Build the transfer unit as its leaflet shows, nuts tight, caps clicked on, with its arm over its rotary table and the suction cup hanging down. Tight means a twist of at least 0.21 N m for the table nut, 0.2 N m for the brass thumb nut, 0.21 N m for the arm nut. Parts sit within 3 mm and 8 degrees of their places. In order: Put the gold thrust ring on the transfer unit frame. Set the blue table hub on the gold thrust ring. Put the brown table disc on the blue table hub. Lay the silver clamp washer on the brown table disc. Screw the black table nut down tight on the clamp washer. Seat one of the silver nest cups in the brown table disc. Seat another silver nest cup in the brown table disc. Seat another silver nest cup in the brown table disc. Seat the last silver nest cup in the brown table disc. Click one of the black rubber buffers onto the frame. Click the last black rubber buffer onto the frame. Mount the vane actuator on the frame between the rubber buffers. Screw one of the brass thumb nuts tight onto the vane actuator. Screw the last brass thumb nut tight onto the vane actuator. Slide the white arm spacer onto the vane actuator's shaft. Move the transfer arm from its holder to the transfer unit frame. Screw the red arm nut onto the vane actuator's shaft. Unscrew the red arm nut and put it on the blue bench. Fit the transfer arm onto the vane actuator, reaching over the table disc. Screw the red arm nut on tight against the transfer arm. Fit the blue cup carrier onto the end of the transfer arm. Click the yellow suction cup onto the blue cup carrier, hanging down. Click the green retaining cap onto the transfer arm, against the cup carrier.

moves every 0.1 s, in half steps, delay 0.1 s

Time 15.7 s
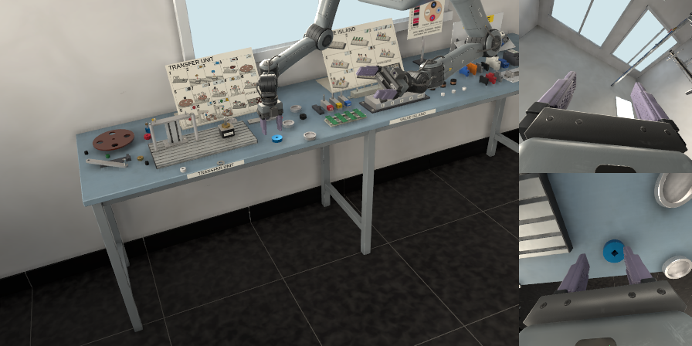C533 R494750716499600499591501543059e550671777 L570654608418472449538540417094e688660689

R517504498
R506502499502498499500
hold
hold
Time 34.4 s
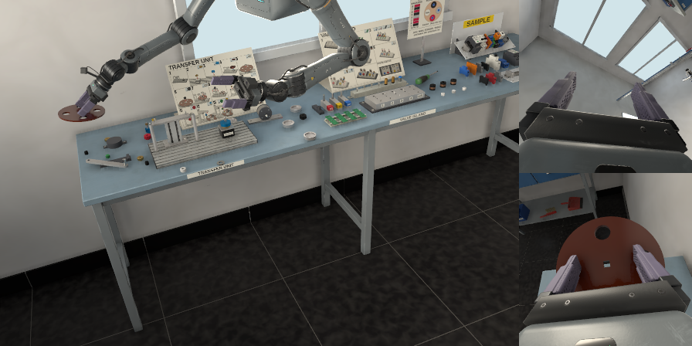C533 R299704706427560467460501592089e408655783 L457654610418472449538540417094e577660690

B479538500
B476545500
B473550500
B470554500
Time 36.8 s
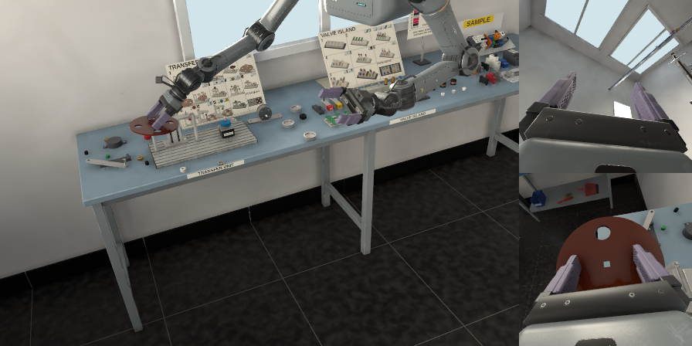C533 R383704669428561467460503592089e489656748 L538654571418472449538540417094e656660652

R588514565496494491500e554518591
R585510558496494491500e555510584
R583506555e555502584
R585506558496498497500e557494583
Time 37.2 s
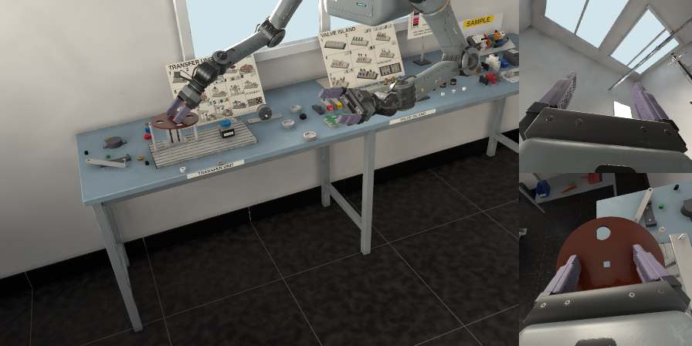C533 R402707682433564463457507590089e501658768 L538654571418472450538540417094e656660652

R588508559496498497500e559488582
R588506559e558480581
R586510560502500499500e557476574
R581514565504502500500
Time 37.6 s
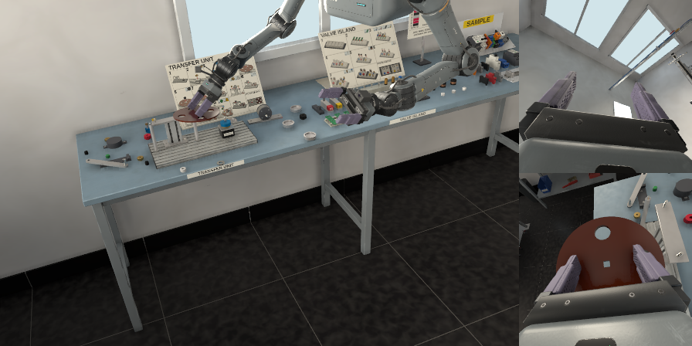C533 R422709695434564462457509590089e514654785 L538654572418472450538540417094e656660652

R574520568504504500500
R565528573506506499500
R553540579508508498500e545474540
R538552581510508497500e538480530
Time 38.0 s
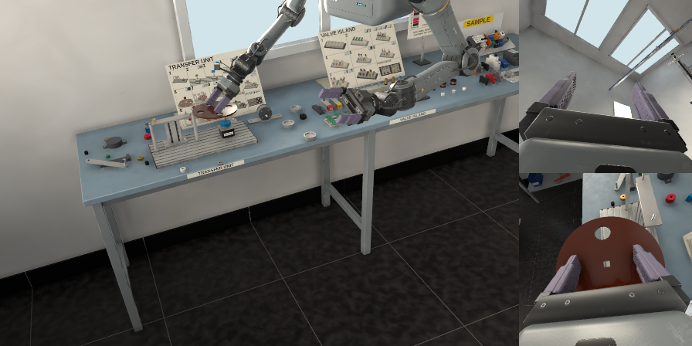C533 R436715711433567468460505592089e524647798 L538654572418472450538540417094e656660652

R522558576511508495500e524488517
R510556564509506496500
R504540536505504497500
R504524512
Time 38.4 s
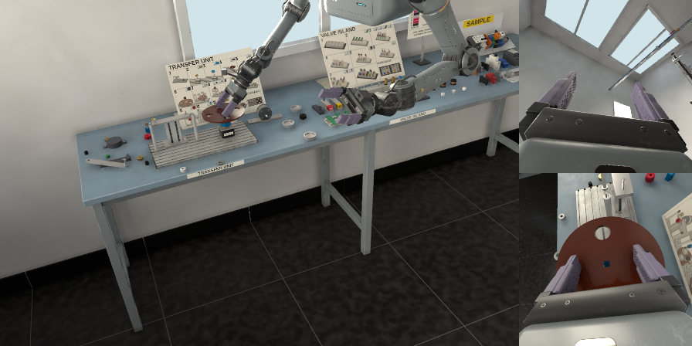C533 R439726725434570475464500593089e528646800 L538654572418472449538540417094e656660652

R500508500
hold
hold
hold
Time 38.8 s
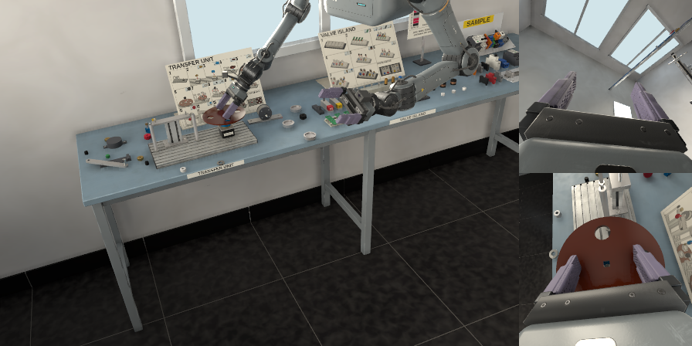C533 R439728725434571475465500594089e528646799 L538654572418472449538540417094e656660652

R500500500
R500504500
R500508500
R501510497
R501510497
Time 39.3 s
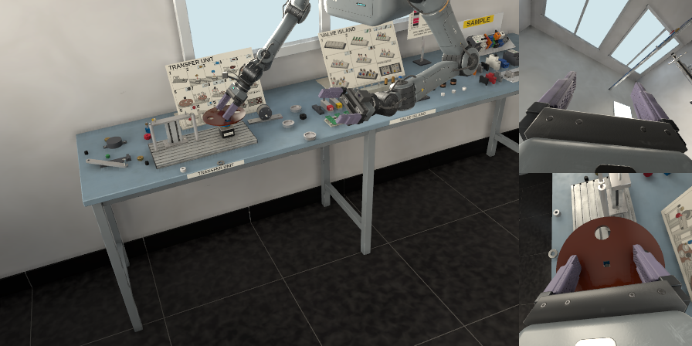C533 R439729725434571475465500594089e528647799 L538654572418472449538540417094e656660652

R502510499
R501512502
R500512500
R500510500
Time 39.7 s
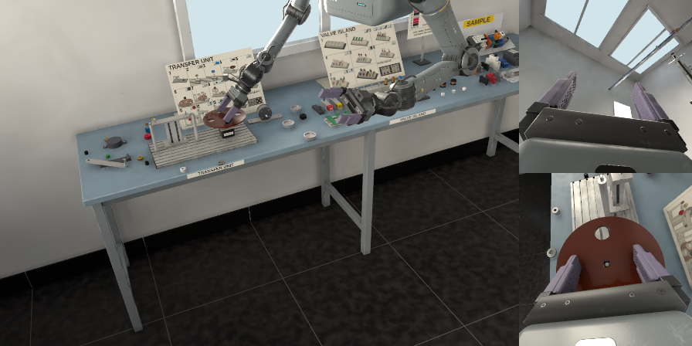C533 R440732725434571475465500594089e528649797 L538654572418472449538540417094e656660652

R500508500
R500510500
R500510500
R497512499
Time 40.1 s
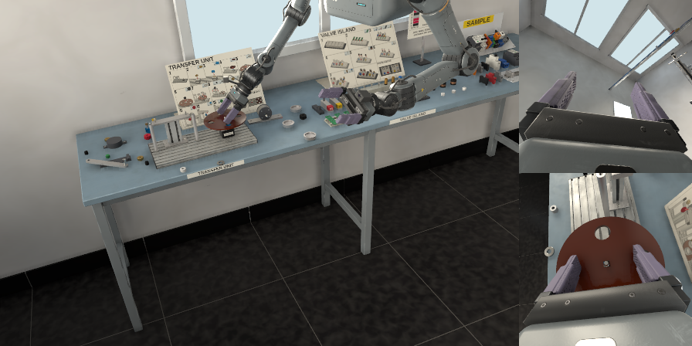C533 R440734725434571475465500594089e528650797 L538654572418472449538540417094e656660652

R498508501
hold
hold
R500498500
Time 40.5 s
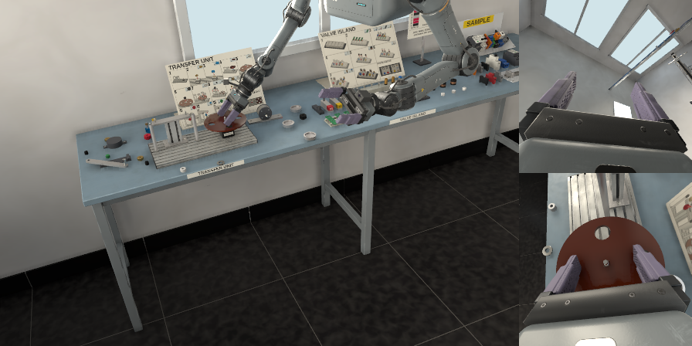C533 R440735725434571475465500594089e528650796 L538654572418472449538540417094e656660652

hold
hold
hold
R498500501500500500510
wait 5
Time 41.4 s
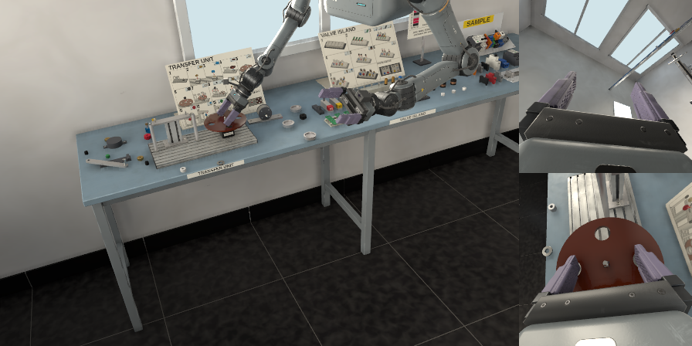C533 R439735725434571475465500594094e528650796 L538654572418472449538540417094e656660652

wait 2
R499480494503502501500
R495460485504506503460
R487464464506516504460
R481478440510524502460
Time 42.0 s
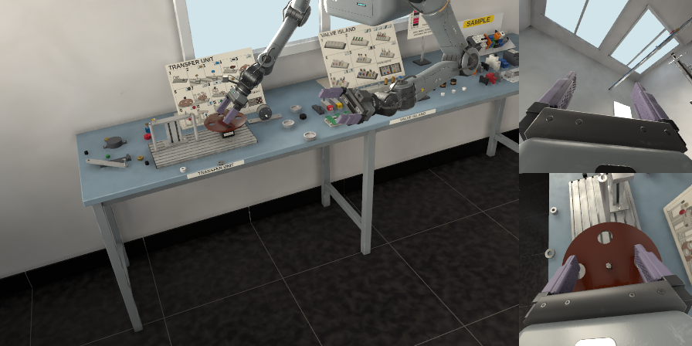C533 R438730723432570479468497595094e528652794 L538654572418472449538540417094e656660652

R480492420510526493500
R480500416506524481462
R480502420503522474500e475552396
R485504425503518470500e480544394
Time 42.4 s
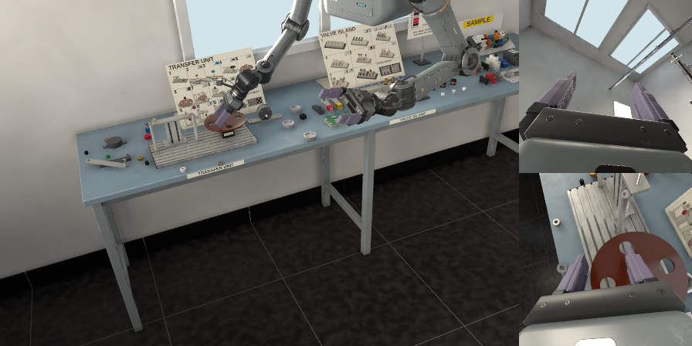C533 R434728706436577496486494599054e523664773 L538654572418472449538540417094e656660652

R490508431501516466500
R491510437501514466500
R496516442501514466500
R499522445501514466500
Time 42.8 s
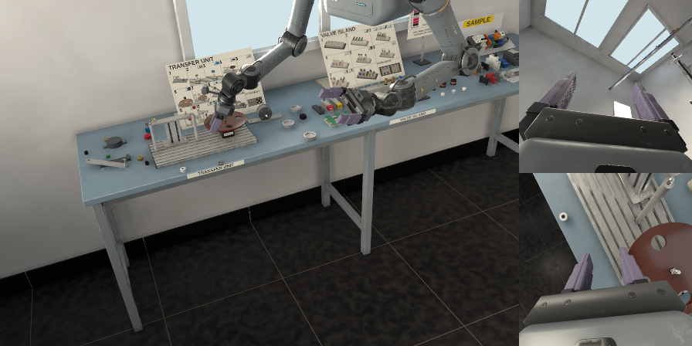C533 R432730691457590503496495600046e518670750 L538654572418472449538540417094e656660652

R505532451498514465500
R509542455495516467500
R517554462493516468500
R522562469492516470500
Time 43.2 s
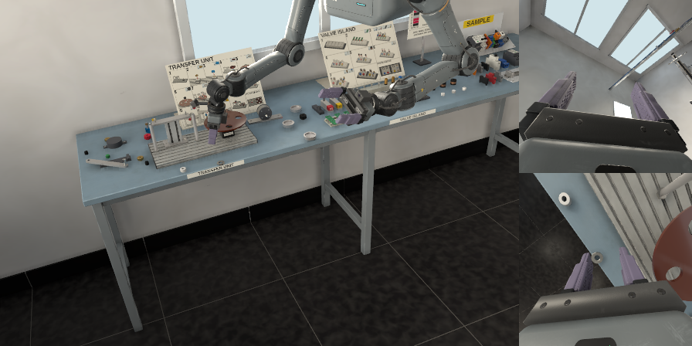C533 R433739680482598504507497600046e515670729 L538654572418472449538540417094e656660652

R521554479493514477500
R518542487495510485500
R511526495497506490500
R507514496
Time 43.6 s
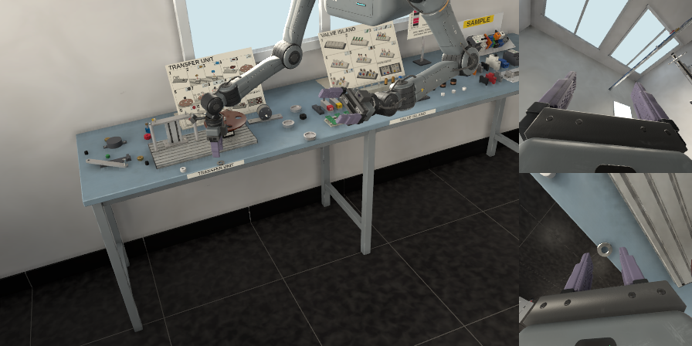C533 R438750676499600501515500599046e512668721 L538654572418472449538540417094e656660652

R501504497499502498500
hold
hold
R501500502
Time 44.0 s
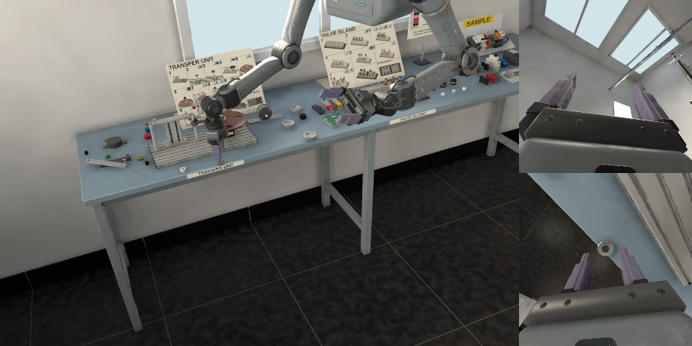C533 R438750676500600500517500599046e512667720 L538654572418472449538540417094e656660652

R501502502
R499516503500512500500
R498528501500522500500
R500534500500522500500
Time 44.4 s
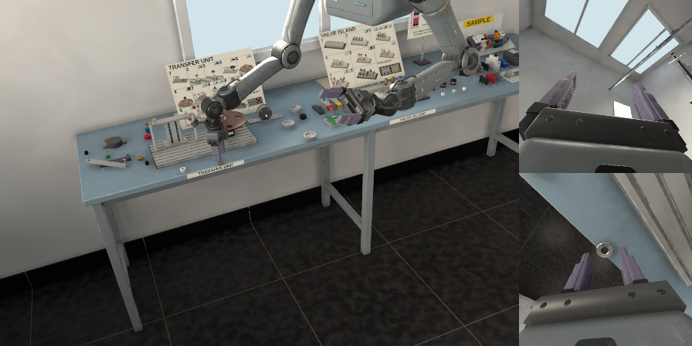C533 R438754676500600500525500597046e511667719 L538654572418472449538540417094e656660652

R500532500500518500500
R500522500501510502500
R500514500
hold
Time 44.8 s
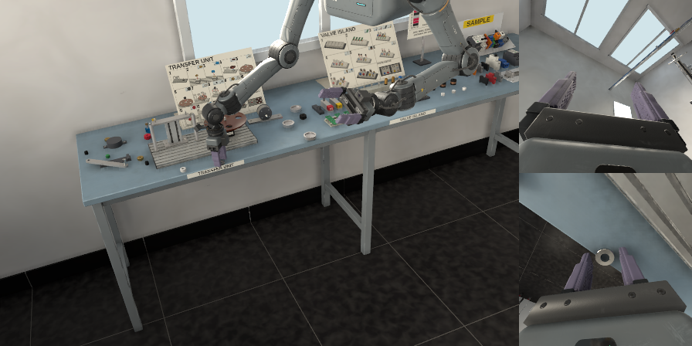C533 R438759676500600501533500594046e509666717 L538654572418472449538540417094e656660652

hold
R499498498500500500460
R500500500500500500460
R500500500500500500460
hold
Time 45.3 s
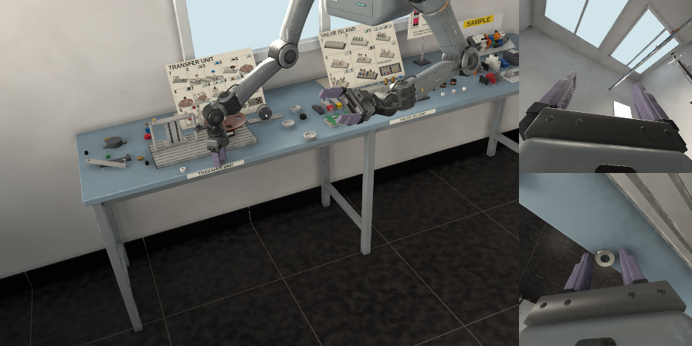C533 R438759676500600501533500594046e509665717 L538654572418472449538540417094e656660652

hold
R500500500500500500466
hold
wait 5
R495470494497502499500e511504495
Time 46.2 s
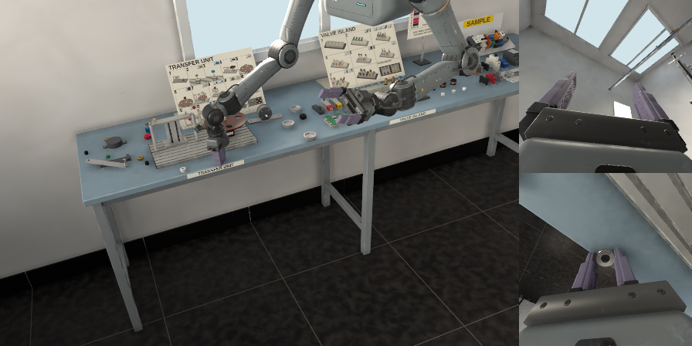C533 R438759676500600501533500594031e509665717 L538654572418472449538540417094e656660652

R491438487496504496500
R485416474495506494500
R480406470495508494500
R485398470496510496500
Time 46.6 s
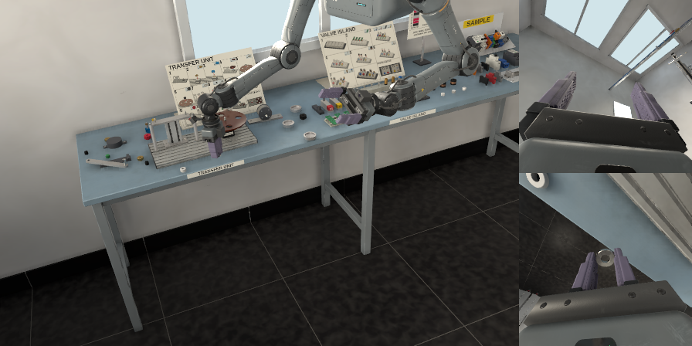C533 R435742671503600496537502593031e511666715 L538654572418472449538540417094e656660652

R495400476497512499500
R501418484500510500500
R504440491502506499500
R503464496502504499500
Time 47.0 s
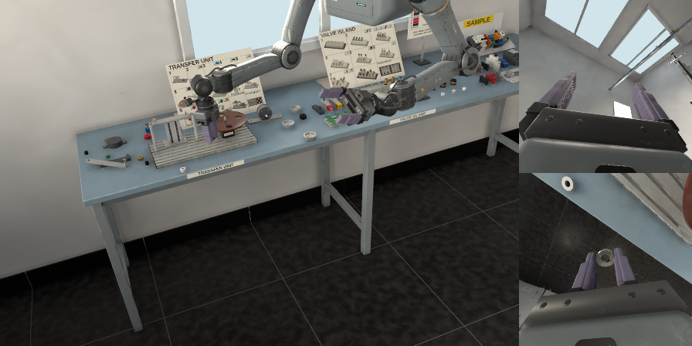C533 R435724667503600495544503590031e511666715 L538654572418472449538540417094e656660652

R502482499
hold
hold
hold
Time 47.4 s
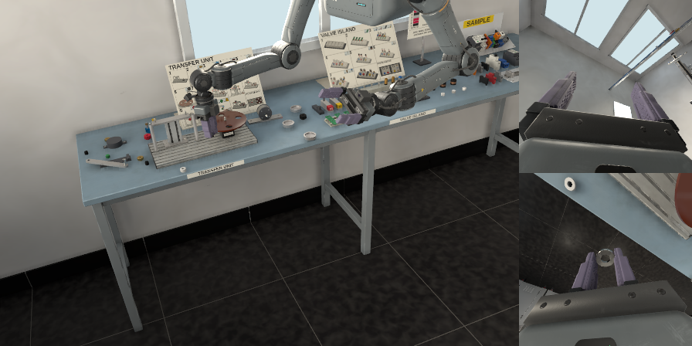C533 R435722667503600496545502589031e511666716 L538654572418472449538540417094e656660652

B498498500
B492492500
B483483500
B474473500
R501500506 B466466501
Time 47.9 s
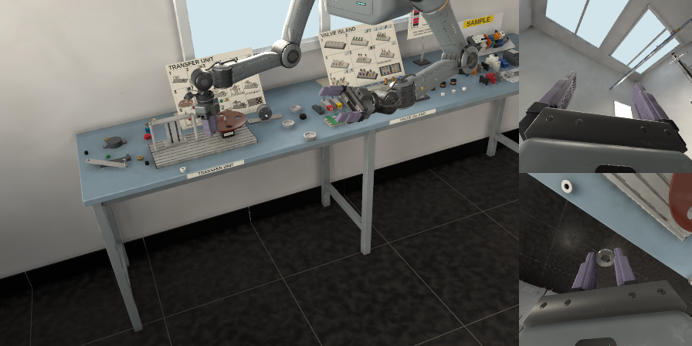C533 R436722674503600496545502590031e512666725 L539654578418472450538540417094e657660662

B461461501
B458457500
B456455500
B456456501
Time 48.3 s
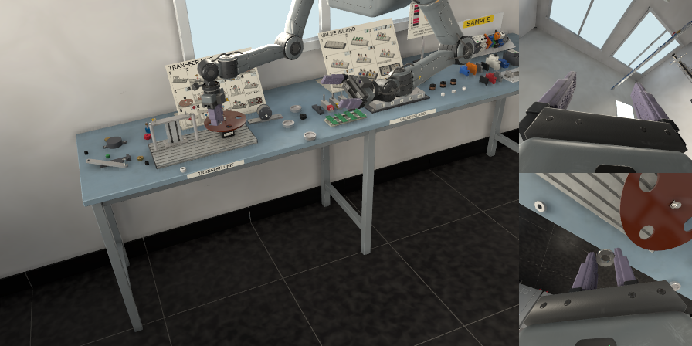C533 R440722698503600496544502590031e516666751 L543654603418472449538540417094e662660687

B459459501
B463463500
B469468500
B476476500
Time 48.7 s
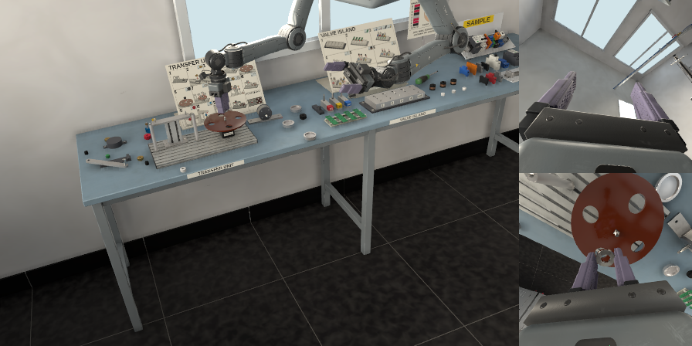C533 R444722723503600496544502590031e520666774 L547654628418472449538540417094e665660711

B485485501
B494493500
hold
hold
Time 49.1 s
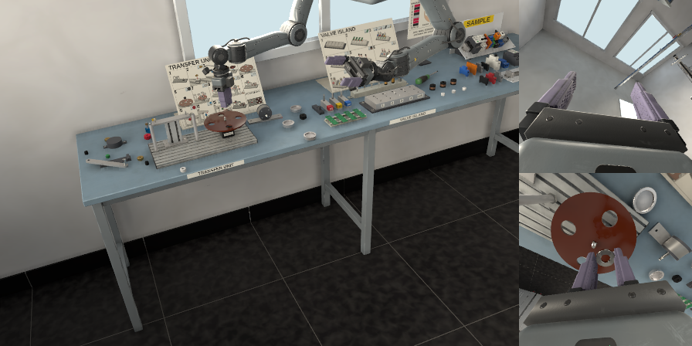C533 R445722731503600496544502590031e521666780 L548654636419472449538540417094e666660717

hold
hold
hold
hold
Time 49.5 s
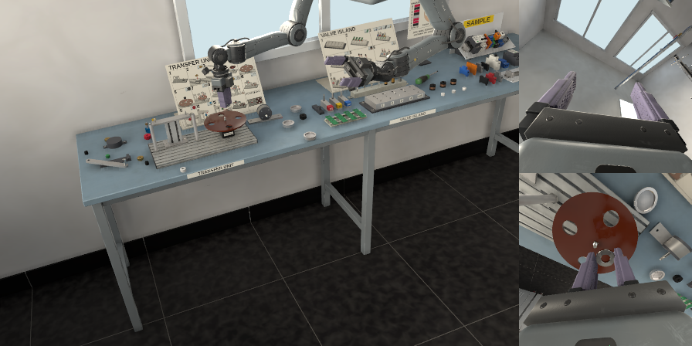C533 R445722731503600496544502590031e521666779 L548654635418472449538540417094e666660716

R489528479504506504500
R479550463510510506500
R484542472507508505500
R493522490
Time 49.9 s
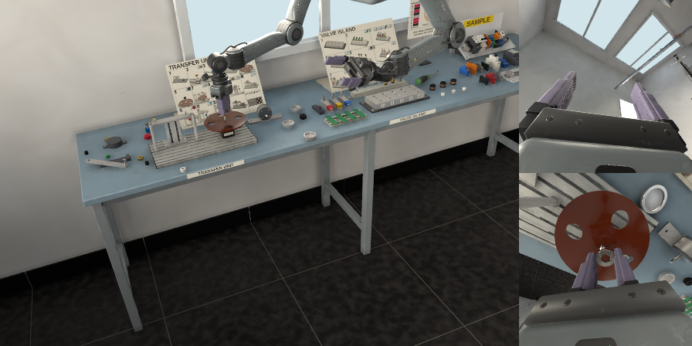C533 R442729725500600500549500587031e516663776 L548654635419472449538540417094e666660717

R501510502
hold
hold
hold
